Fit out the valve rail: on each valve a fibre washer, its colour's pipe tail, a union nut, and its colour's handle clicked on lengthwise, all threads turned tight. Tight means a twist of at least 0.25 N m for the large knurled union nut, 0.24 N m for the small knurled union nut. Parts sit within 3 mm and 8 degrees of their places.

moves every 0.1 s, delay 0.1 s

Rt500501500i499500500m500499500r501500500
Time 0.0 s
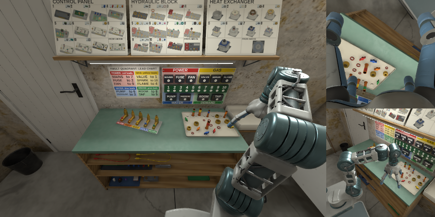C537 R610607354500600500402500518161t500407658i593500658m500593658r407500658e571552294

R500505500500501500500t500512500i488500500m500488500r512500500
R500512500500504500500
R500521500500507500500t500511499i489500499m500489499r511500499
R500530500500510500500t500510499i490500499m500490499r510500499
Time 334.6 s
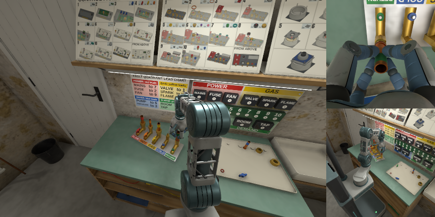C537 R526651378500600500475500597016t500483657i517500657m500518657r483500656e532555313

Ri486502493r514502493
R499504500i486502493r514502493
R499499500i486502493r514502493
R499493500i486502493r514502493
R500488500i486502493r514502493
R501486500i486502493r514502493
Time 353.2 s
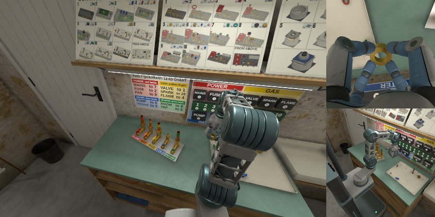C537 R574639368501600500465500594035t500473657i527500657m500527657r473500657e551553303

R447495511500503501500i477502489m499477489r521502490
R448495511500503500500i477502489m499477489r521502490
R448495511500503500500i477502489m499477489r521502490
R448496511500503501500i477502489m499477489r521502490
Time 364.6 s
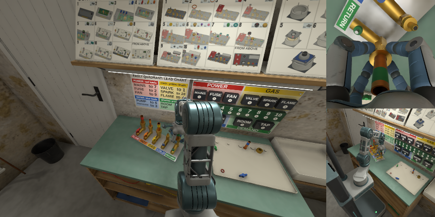C537 R526661378500600500566500575035t500473656i527500657m500527657r473500657e529557316

R500499499500555500500
R500499499500554500500
R500499499500554500500
R500499499500554500500
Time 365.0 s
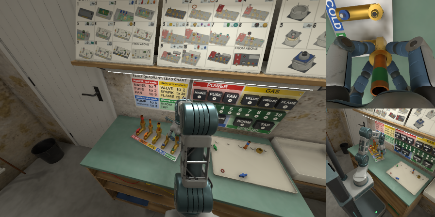C537 R526661378500600500599500515035t500473656i527500657m500527657r473500657e527558316

R500499499500555500500
R500499499500555500500
R500499499500554500500
R500499500500550500500
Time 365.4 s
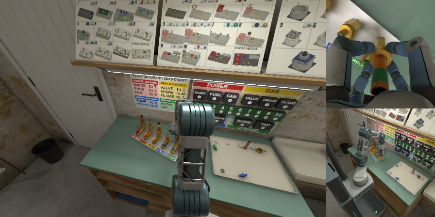C537 R526661378500600500580500440035t500473656i527500657m500527657r473500657e525559316

R500499500500532500500
R500499500500513500500
hold
hold
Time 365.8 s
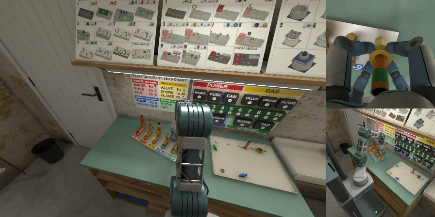C537 R526661378500600500542500409035t500473656i527500657m500527657r473500657e524559316

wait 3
R500498499
hold
hold
R500498499500504500500t500506498i489500495m500490496r510500496
R500498499500506500500t500501500i499500500m500501500r499500500
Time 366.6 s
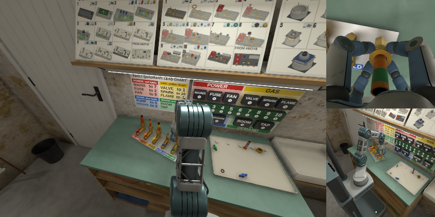C537 R526661378500600500542500409035t500473656i527500657m500527657r473500657e524559315

R500498499500501500500t500498500i502500500m500502500r498500500
R500499500500492500500t500496500i504500500m500504500r496500500
R500499500500473500500e499500500
R500500500500456500500
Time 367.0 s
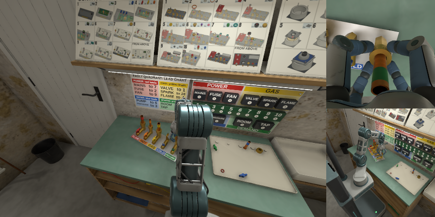C537 R526661378500600500547500412042t500469657i530500658m500530657r470500657e523559315

R500500499500447500500t500499500i504500500m500503500r498500500
R500500500500446500500t500498500r498500500
R500500500499446500500t500498501m500503501
R500500500499445500500r498500501
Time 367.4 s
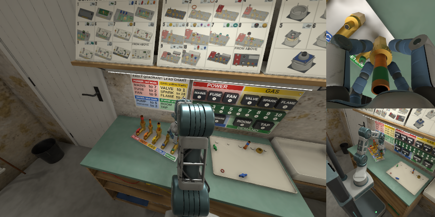C537 R526661378500600500595500468047t500467657i534500657m500533657r467500657e524559315

R501500500500445500500
R501500500500446501500
R500500500500446500500
R500500500500446500500
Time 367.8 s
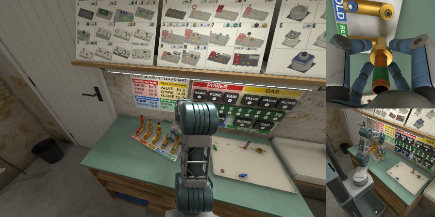C537 R526661378500600500589500546050t500466658i534500658m500534658r465500658e527558316

R500499500500446500500
R500499500500446500500
R500500500500445500500e503500501
R500500500500445500500
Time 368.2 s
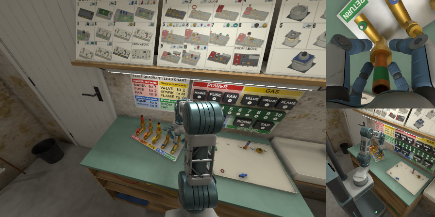C537 R526661378500600500529500596050t500466658i534500658m500534658r465500658e529557316

R500500500499446500500
R501500500499446500500
R500500500500446500500
R500500500500446500500
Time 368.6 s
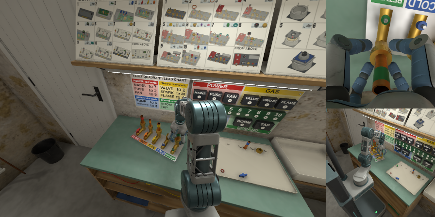C537 R526661378500600500452500588050t500466658i534500658m500534658r465500658e532557317

R500500500500446500500
R500500500500446500500
R500500500500446500500
R500500500500445500500
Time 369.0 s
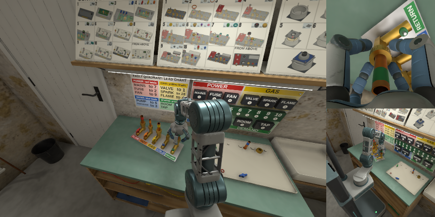C537 R526661378500600500404500527050t500466658i534500658m500534658r465500658e535557318

R500500500500445500500
R500499500500446500500
R500499500500446500500
R500500500500446500500
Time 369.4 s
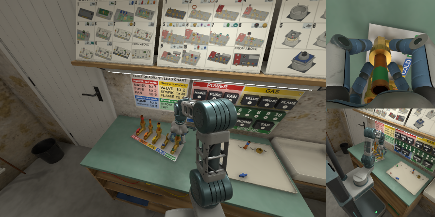C537 R526661378500600500414500450050t500466658i534500658m500534658r465500658e539557318

R501500500500446500500
R500500500500449500500t500505500i495500500m500494500r506500500e504500501
R500500500500464501500
R499500500500482501500t500506500i495500500m500494500r506500500
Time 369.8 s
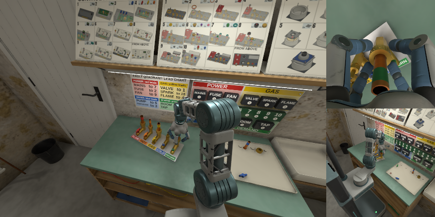C537 R526661378500600500471500404045t500468658i532500658m500532658r468500658e541557319

R501500500500497500500t500502500i498500500m500498500r502500500
R500500499500508500500t500505498i493500497m500493497r507500497
R500500499500527500500t500510495i485500494m500484493r516500493
R500500500500545500500t500514494i479500491m500478490r521500490
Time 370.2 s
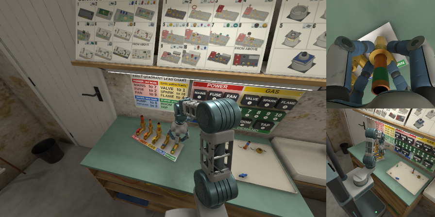C537 R526661378500600500470500404038t500471658i529500657m500528657r472500657e542557319

R500499500500553500500i482500492m500481491r519500491
R500499499500555500500t500514494i480500491m500479490r521500490
R500499499500555500500
R500499499500555500500
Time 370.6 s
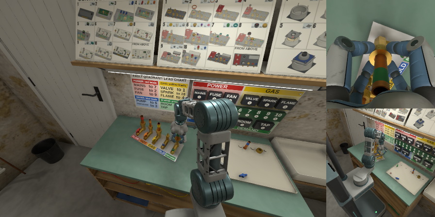C537 R526661378500600500418500443036t500472657i528500657m500527657r473500657e539557318

R500499499500554500500
R500499499499554500500
R500499499499554500500
R500499499500555500500e488501498
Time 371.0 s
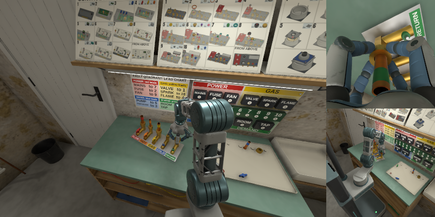C537 R526661378500600500404500529036t500473657i527500657m500527657r473500657e536557318

R500499499500555500500
R500499499500554500500
R500499499499554500500
R500499499499555500500
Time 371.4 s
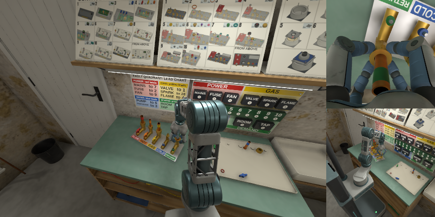C537 R526661378500600500454500589036t500473657i527500657m500527657r473500657e532557317

R500499499500555500500
R500499499500554500500
R500499499500554500500
R500499499500554500500
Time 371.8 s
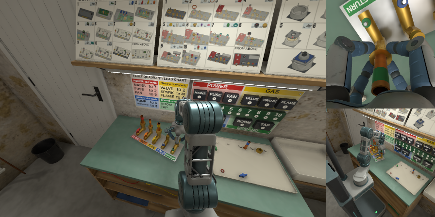C537 R526661378500600500531500595036t500473657i527500657m500527657r473500657e530557317

R500499499500554500500
R500499499500554500500
R500499499500555500500
R500499499500555500500
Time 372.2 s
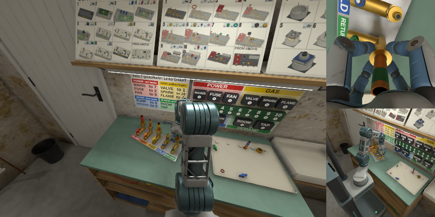C537 R526661378500600500585500553036t500473657i527500657m500527657r473500657e527558316

R500499499500554500500
R500499500500554500500
R500499500500555500500
R500499500500555500500
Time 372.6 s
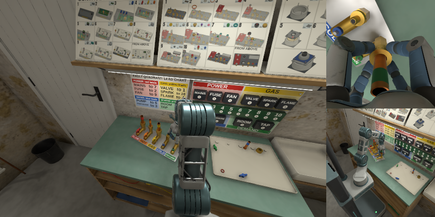C537 R526661378500600500594500466036t500473657i527500657m500527657r473500657e525559316

R500499500500554500500
R500499500500551500500
R500499500500532500500
R500499500501512500500
